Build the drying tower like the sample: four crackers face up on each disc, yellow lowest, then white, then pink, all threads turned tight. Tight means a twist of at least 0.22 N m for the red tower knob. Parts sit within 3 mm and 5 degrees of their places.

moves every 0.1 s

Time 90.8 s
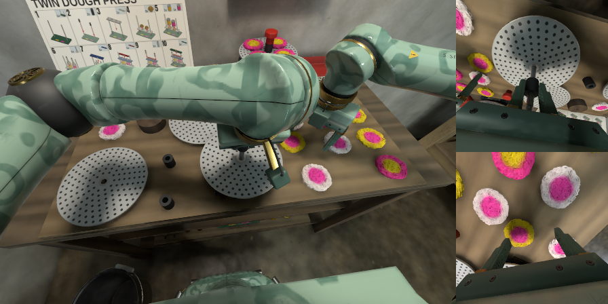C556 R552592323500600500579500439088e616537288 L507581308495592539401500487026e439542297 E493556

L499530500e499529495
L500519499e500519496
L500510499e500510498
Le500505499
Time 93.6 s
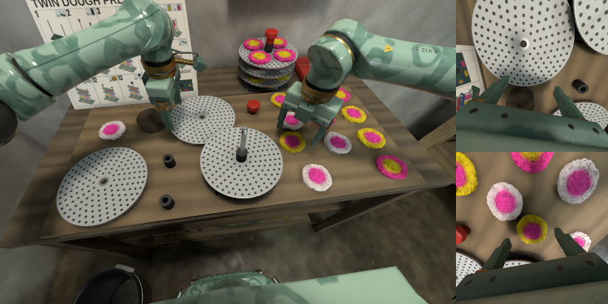C556 R546592327500600500579500439088e610537294 L461589341497600500495500400092e411541291 E493556

L468508514501482497500
L482504507501490498500
L494501502
hold
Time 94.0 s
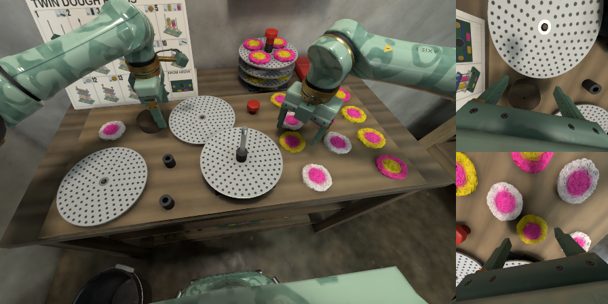C556 R546592327500600500579500439088e610537294 L452591345501600500513500401092e406543289 E493556

L501499499500500501500
hold
hold
R500509499500500500497
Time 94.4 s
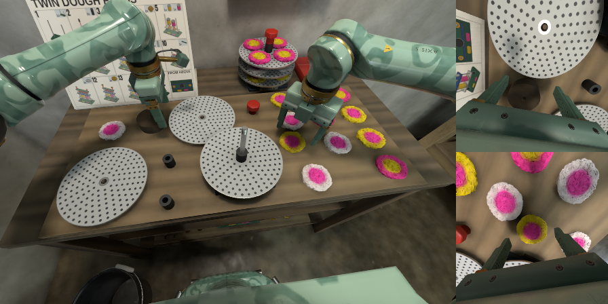C556 R546593328500600500579500439088e610537294 L452591344500600500513500401092e406542289 E493556

R500519499
R500522499500500500497
R500518500
R500510500
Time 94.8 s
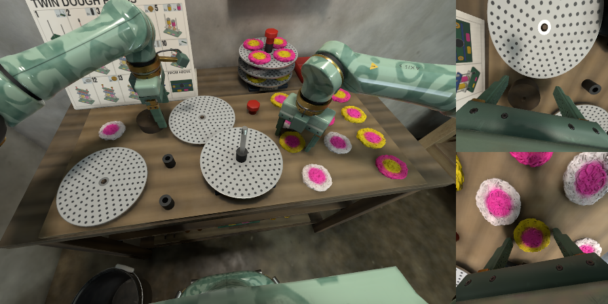C556 R546600327500600500579500439082e609541294 L452591344500600500513500401092e406542289 E493556

hold
hold
R500499499500500500497
L500500500
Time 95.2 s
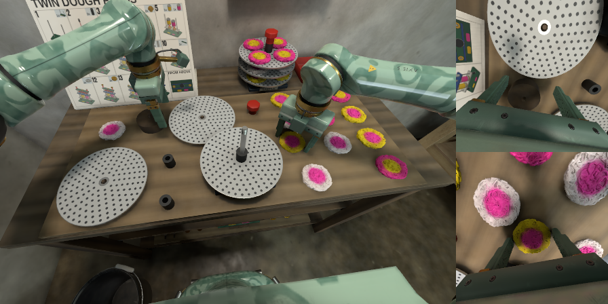C556 R546601327500600500579500439079e609542294 L452591344500600500513500401092e406542289 E493556

R500499499500500500497
hold
R500500500500500500497
hold
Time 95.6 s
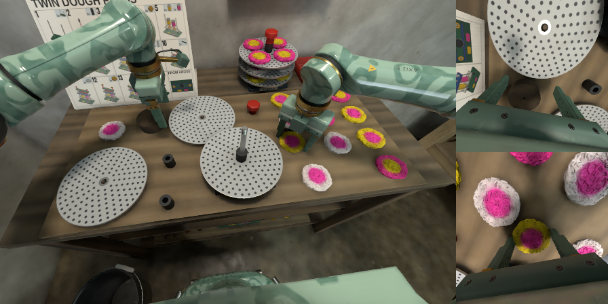C556 R546602327500600500579500439073e609542294 L452591345500600500513500401092e406542289 E493556

R500500500500500500497
hold
hold
R500499499
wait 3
R500493500
R500485498
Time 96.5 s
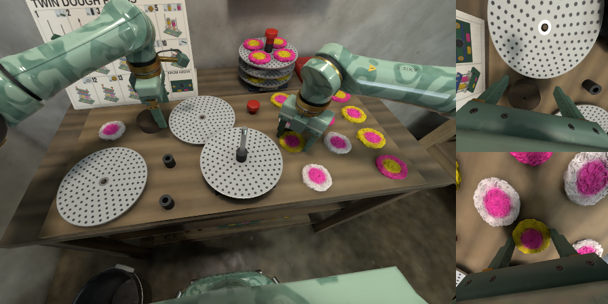C556 R546601327500600500579500439072e609541294 L452591345500600500513500401092e406542289 E493556

R499477489500499500500 L500499499
R496473478500498500500
R489471469500498500500
R482473461500498499500
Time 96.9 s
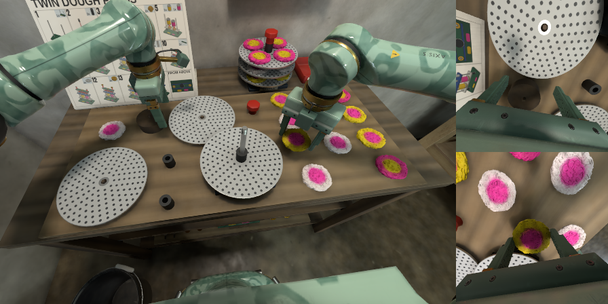C556 R543590320500600500580501440072e611537293 L452591345500600500513500401092e406542289 E493556

R472479455500498499500
R464483453500498500500
R458488454499498500500
R454492458e453500529
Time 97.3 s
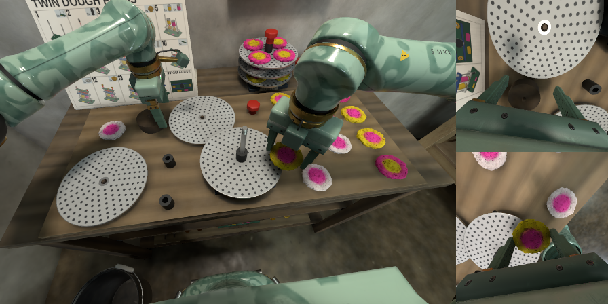C556 R530583302500600501582500443072e601535300 L452591345500600500513500401092e406542289 E493556

R450497466e444502528
R449500476499501500500
R451503487500502501500
R456506498500503501500
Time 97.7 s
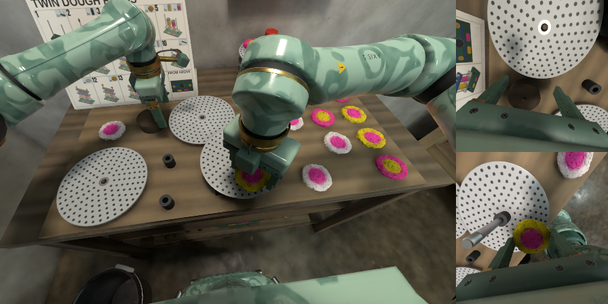C556 R509583291501600501581500442072e578536310 L452591345500600500513500401092e407542290 E493556

R465510509499503501500
R473512515499503501500
R486514512
R495514505
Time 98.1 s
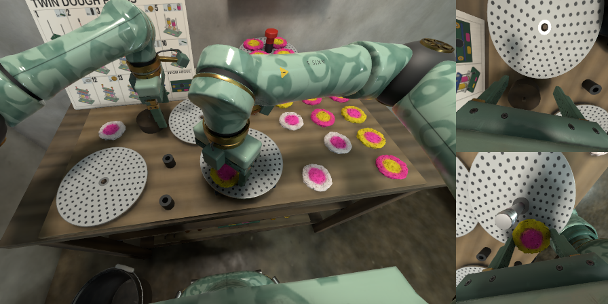C556 R499586295500600499579499439072e568539311 L452591344500600500513500401092e406542289 E493556

R499510500
hold
hold
hold
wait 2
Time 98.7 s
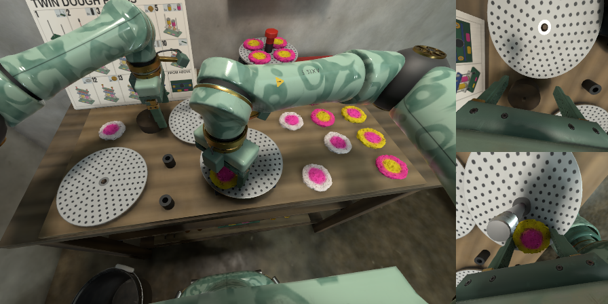C556 R498590296500600500579500439072e568540311 L452591344500600500513500401092e406542289 E493556

hold
R501502500
R501504501
R500504500
R500504500
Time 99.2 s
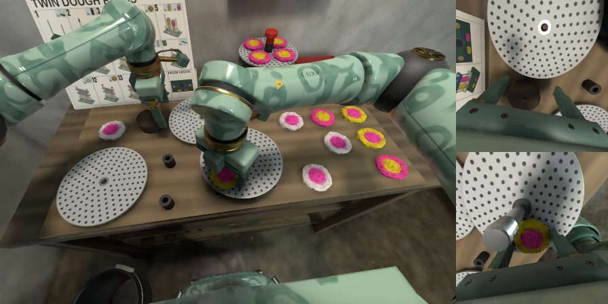C556 R498591296500600500579500439072e569541311 L452591344500600500513500401092e406542289 E493556

hold
R500501499501500500512
R500499499
hold
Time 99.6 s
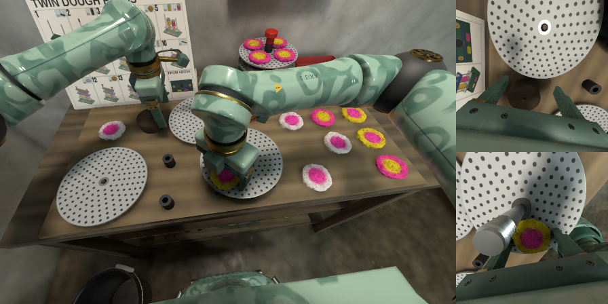C556 R498592296500600501579500439084e569542311 L452591344500600500513500401092e406542289 E493556

hold
hold
R500494499
R501487501
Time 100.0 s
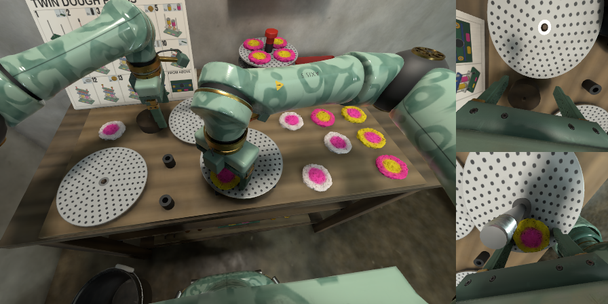C556 R498590296500600500579500439084e569541311 L452591344500600500513500401092e406542289 E493556

R504479507500498500500
R509475516500496500500
R516478528499494500500
R523483538500492500500
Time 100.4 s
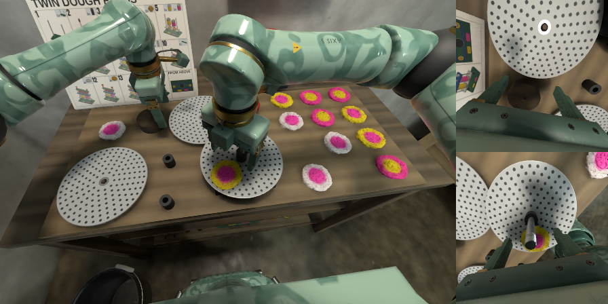C556 R503581305500600500583500444084e573534311 L452591345500600500513500401092e406542289 E493556

R529490547500490500500
R533497551500490500500
R535503555500489500500
R535506555501488500503
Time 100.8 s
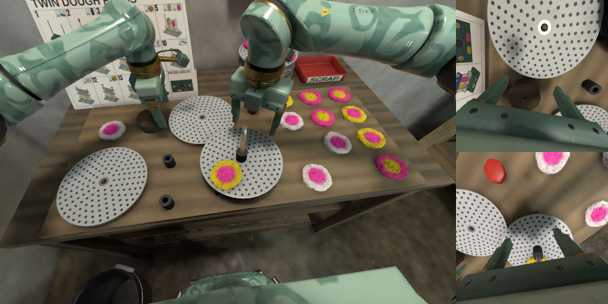C556 R517581327499600499591500458086e585529308 L452591344500600500513500401092e406542289 E493556

R535509555501488500500
R535511555501488499500
R535513554501489499500
R535514554501489500500
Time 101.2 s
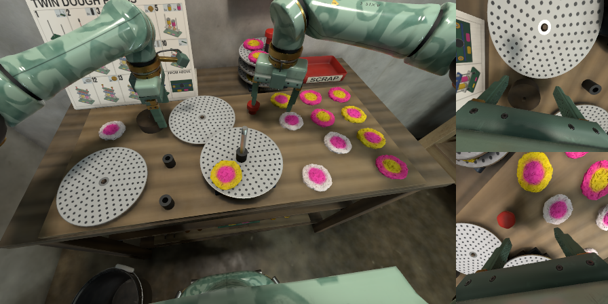C556 R532586349500600499596500473087e589529306 L452591344500600500513500401092e406542289 E493556

R534515552501490500500
R532515548501491500500
R525513540501493500500
R519510531501495499500
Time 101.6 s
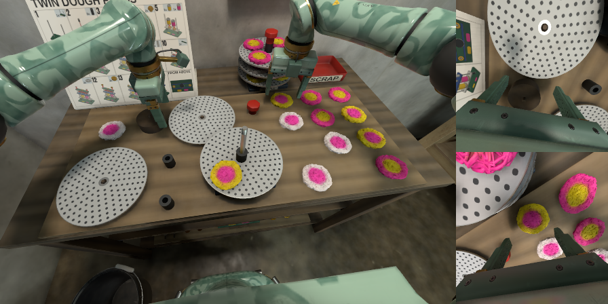C556 R544591368499600499599501485087e585531308 L452591344500600500513500401092e406542289 E493556

R511506518502497499500
hold
hold
hold
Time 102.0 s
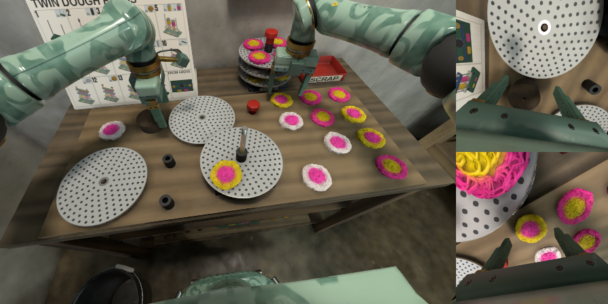C556 R546592371500600500599500487087e582532309 L452591345500600500513500401092e406542289 E493556

hold
hold
hold
R499509500500500500497
R499519501
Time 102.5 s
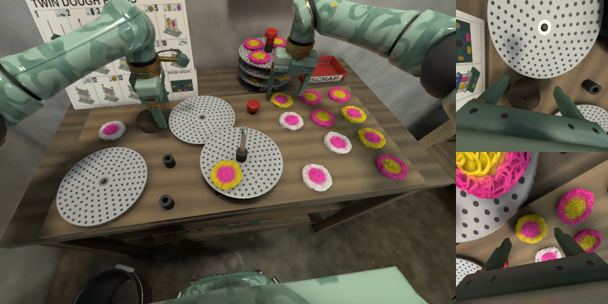C556 R546594371500600500599500487085e582533309 L452591345500600500513500401092e406542289 E493556

R499522501
R499518501
R500510499
hold
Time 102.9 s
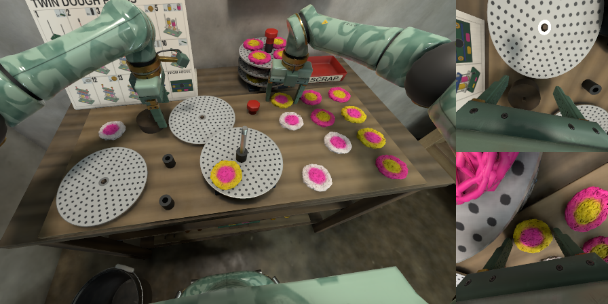C556 R545601372500600500599500487084e581537309 L452591344500600500513500401092e406542289 E493556

hold
R500499500500500500497
hold
hold
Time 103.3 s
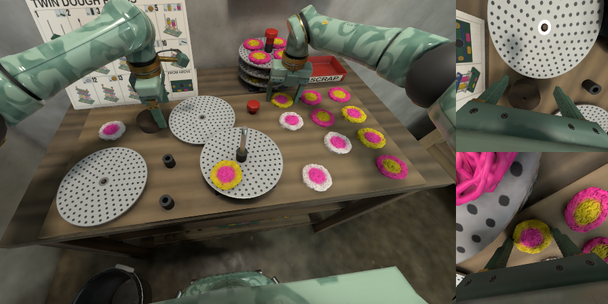C556 R546601372500600500599500487081e581537309 L452591344500600500513500401092e406542289 E493556

R500499499500500500497
hold
R500499499500500500497
hold
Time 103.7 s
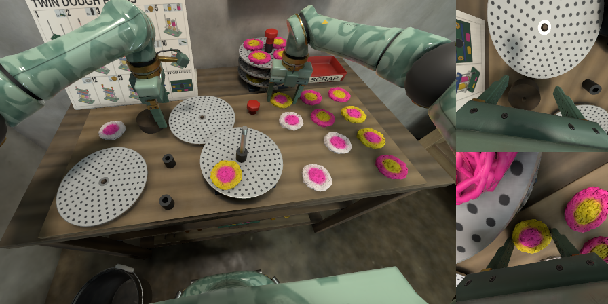C556 R546601372500600500599500487076e581537309 L452591344500600500513500401092e406542289 E493556

R500500499500500500497
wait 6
R500493500
R499486498
R493479492500495500500
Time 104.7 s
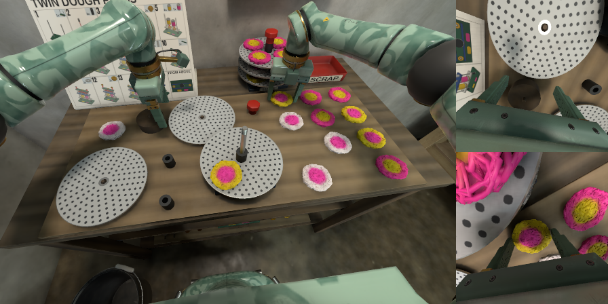C556 R545600372500600500599500487075e581536309 L452591344500600500513500401092e406542289 E493556

R486477483500490500500
R477476474500485500500
R471478467500481500500
R463481462500478500500
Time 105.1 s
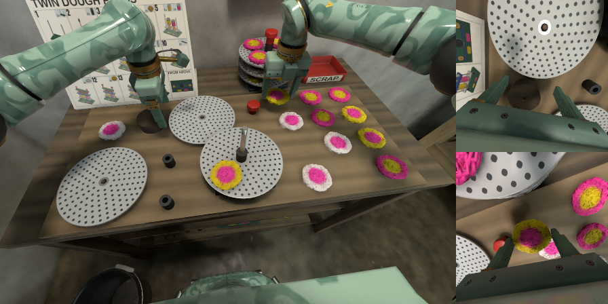C556 R537590362500600500600500507075e585530308 L452591344500600500513500401092e406542289 E493556

R458484457500475500500
R454487454499473500500
R454491454499473500500
R452494453499473500500
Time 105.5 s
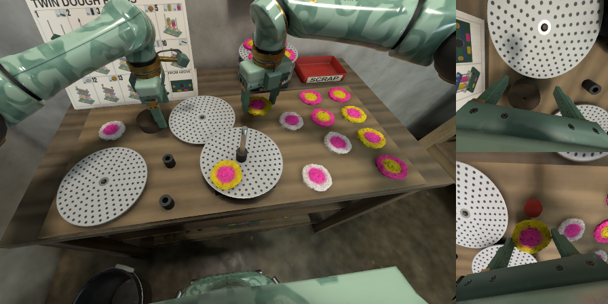C556 R521585347500600501592499538075e581526309 L452591344500600500513500401092e406542289 E493556

R453497452499474501500
R457499454499476501500
R463502456499479500500
R472506462500483500500
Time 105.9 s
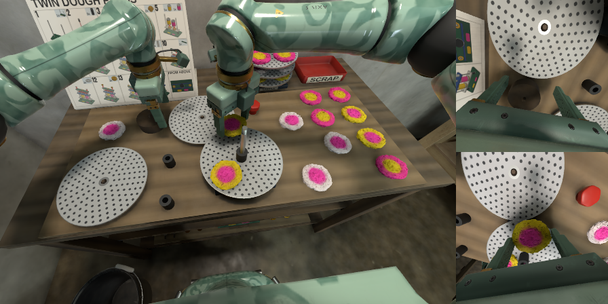C556 R501584326501600500571499571075e571525311 L452591344500600500513500401092e406542289 E493556

R480509469500487501500
R490512482499492501500
R496514493
R500510498
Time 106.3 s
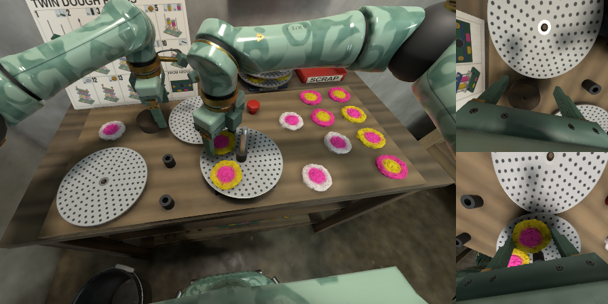C556 R495589317500600500561500579075e567527312 L452591344500600500513500401092e406542289 E493556

hold
R500499500
hold
hold
hold
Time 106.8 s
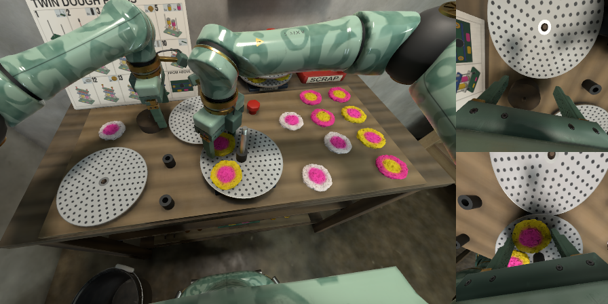C556 R495590317500600500561500579075e567528312 L452591344500600500513500401092e406542289 E493556

hold
R501501500
R502503501
R502504500
R501503500
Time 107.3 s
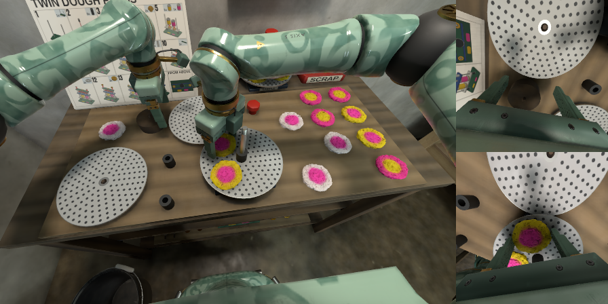C556 R496592318500600500561500579075e567529312 L452591344500600500513500401092e406542289 E493556

hold
R500500499501500500512
hold
hold
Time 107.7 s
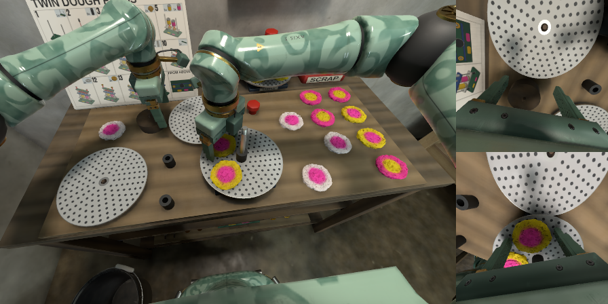C556 R496592318500600500561500579087e567529312 L452591344500600500513500401092e406542289 E493556

hold
hold
R500493500
R501487501
R504486508500501500500
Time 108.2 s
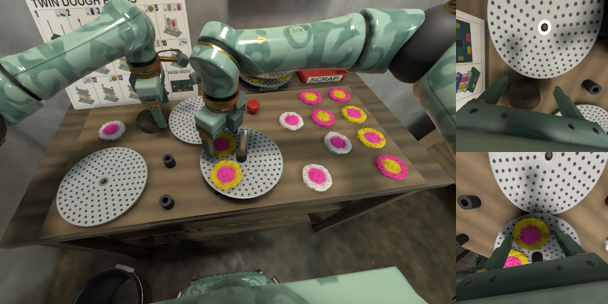C556 R496589318500600500561500579087e568527312 L452591344500600500513500401092e406542289 E493556

R508489515500502500500
R519492519
R531494518500502500500
R544497515
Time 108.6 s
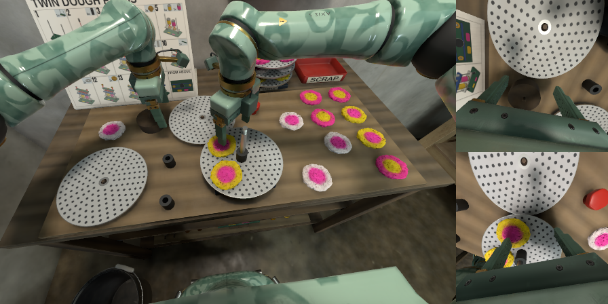C556 R505586325500600500563500578087e574525310 L452591344500600500513500401092e406542289 E493556

R553498513
R560500510
R563502507
R565503505
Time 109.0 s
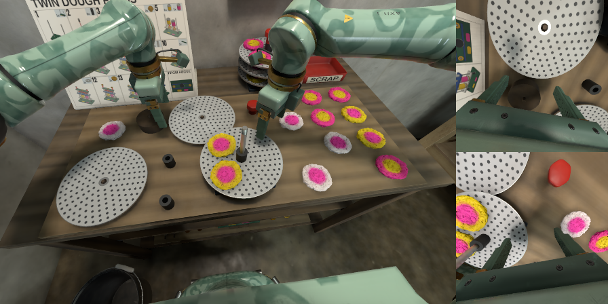C556 R530586330499600500563500577087e595524303 L452591344500600500513500401092e406542289 E493556

R566504504
R566504502
R566504501
R567504500500499499500
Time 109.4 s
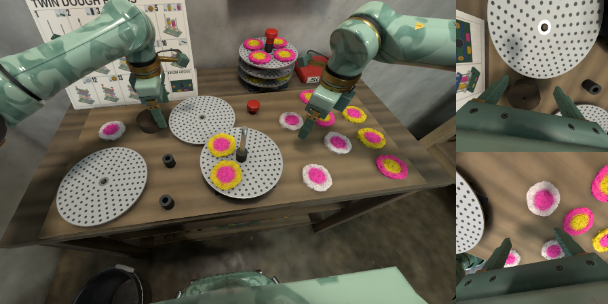C556 R558588331499600501563500578087e614526290 L452591344500600500513500401092e406542289 E493556

R567505499
R566506499
R564506499499499499500
R561505499
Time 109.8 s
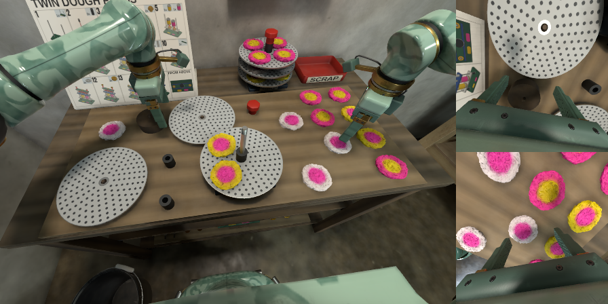C556 R585591330500600500562500579087e627528274 L452591344500600500513500401092e406542289 E493556

R556504499500499500500
R546503499
R536503499
R520502499
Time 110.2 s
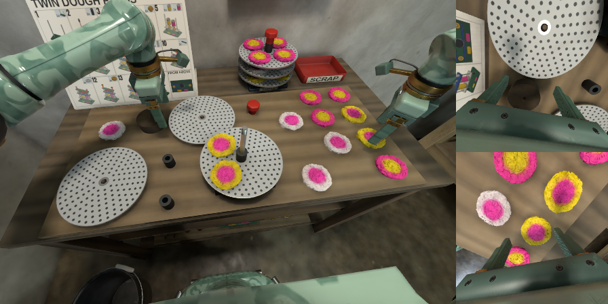C556 R603592330499600500561501579087e632531264 L452591344500600500513500401092e406542289 E493556

hold
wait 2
R500499500
hold
hold
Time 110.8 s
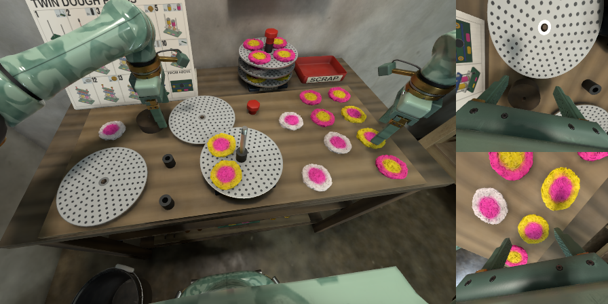C556 R604592330500600500561500579087e632531263 L452591344500600500513500401092e406542289 E493556

hold
hold
R500509501500499500497
R501518502
R501522501500500500497
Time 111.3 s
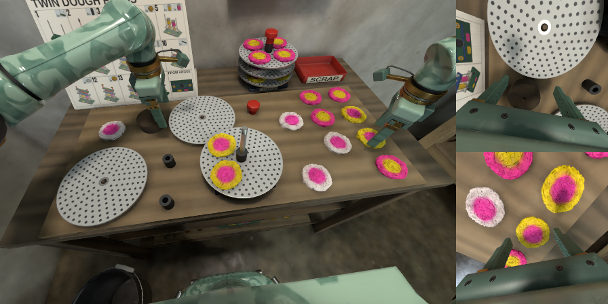C556 R604597331500600500561500579081e632531264 L452591344500600500513500401092e406542289 E493556

R501518500
R500510499
R500503500
hold
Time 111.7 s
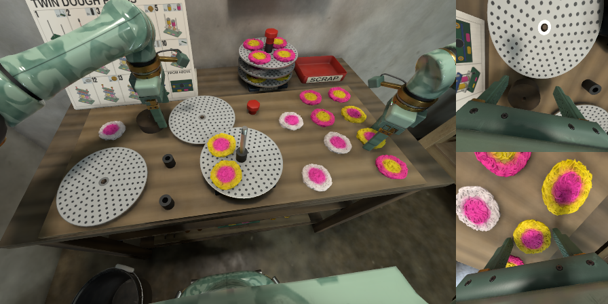C556 R604601331500600500561500579081e632533265 L452591344500600500513500401092e406542289 E493556

R500499499500500500497
R500499499
R500499499500500500497
hold
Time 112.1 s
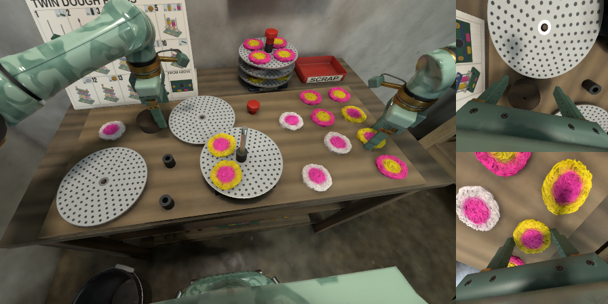C556 R604601331500600500561500579075e632533265 L452591344500600500513500401092e406542289 E493556

R500500500500500500497
hold
R500499500500500500497
hold
hold
R500500499
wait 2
R500493499
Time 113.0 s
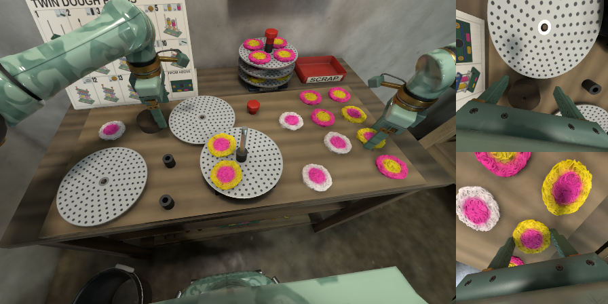C556 R604601331500600500561500579072e631533265 L452591344500600500513500401092e406542289 E493556

R498486498
R487482495
R475482490
R463483486
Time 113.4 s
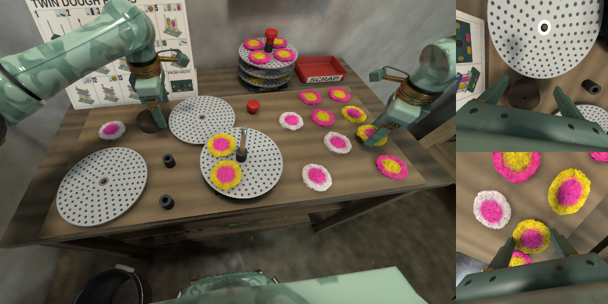C556 R599595329500600500561500579072e632531265 L452591344500600500513500401092e406542289 E493556

R453484482
R446485480e492492516
R442487477500500500500e489490521
R440488476
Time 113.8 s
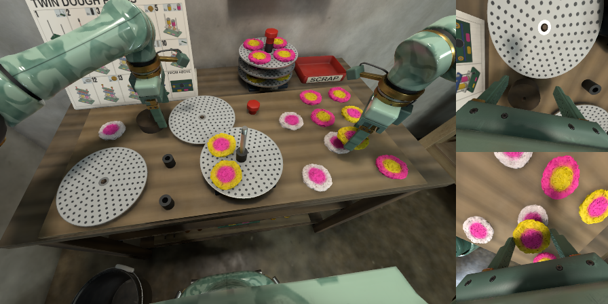C556 R578589321500600500561500579072e629528270 L452591344500600500513500401092e406542289 E493556

R438490476
R438491476
R438493476
R438494476
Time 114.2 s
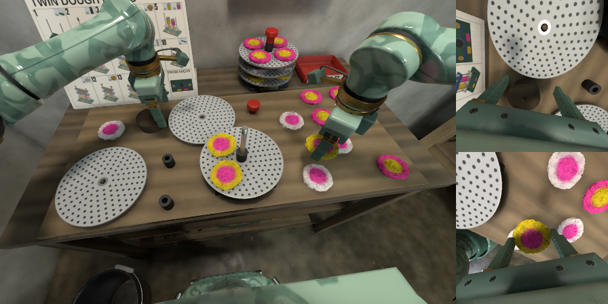C556 R552585311500600501561499579072e619525284 L452590344500600500513500401092e406542289 E493556

R439496476
R443499478
R447501480
R456504484
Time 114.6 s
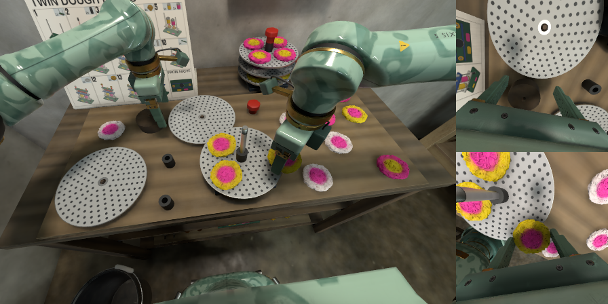C556 R529584302500600500561499579072e600524300 L452590344500600500513500401092e406542289 E493556

R467507487
R481511492
R493514497
R499510499500500500500
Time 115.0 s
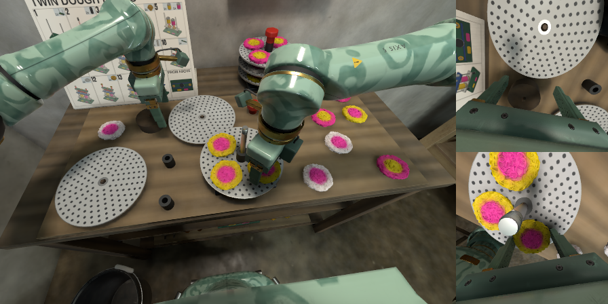C556 R519588298500600500561500579072e591527305 L452590344500600500513500401092e406542289 E493556

hold
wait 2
R500499500
hold
hold
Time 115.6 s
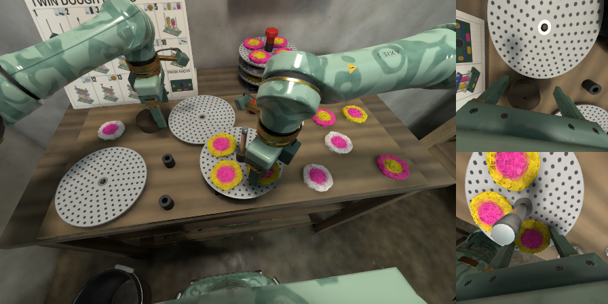C556 R519589298500600500561500579072e591528305 L452590344500600500513500401092e406542289 E493556

hold
R501501501
R501503502
R501504501
R500503500
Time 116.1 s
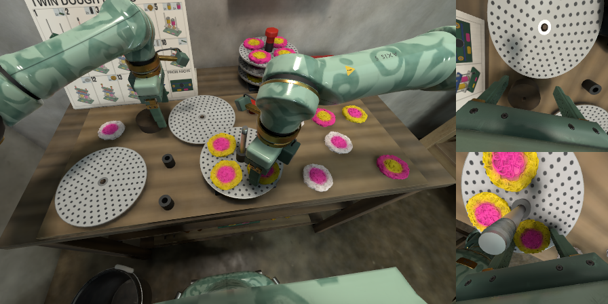C556 R520591299500600500561500579072e591528305 L452590344500600500513500401092e406542289 E493556

hold
R500500499500500500512
hold
hold
